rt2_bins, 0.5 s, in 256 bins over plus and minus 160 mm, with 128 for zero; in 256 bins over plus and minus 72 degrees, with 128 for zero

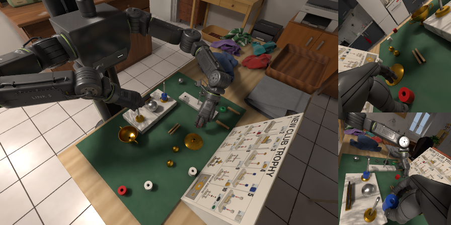R 423 -109 192, -21 20 -96, 71 71 -1, 22, tips 13 20 104, 20 55 106, 5 54 105, -8 36 47, -18 35 43. L 623 98 61, 0 0 -100, -26 97 0, 54, tips 12 -5 105, 20 -72 106, 5 -72 105, -8 -34 55, -18 -33 50. Base. Camera 777 -321 657, -39 47 -79, 74 67 3

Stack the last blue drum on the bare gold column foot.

0 123 137 130 128 128 128 232 128 128 128 128 128 128 128 128 128 128 128 128 128 128 128 128 128 128 128 128 128 83 128 128 128 128 128 128 128 128 128 128 128 128 128 128 128 128 128 128
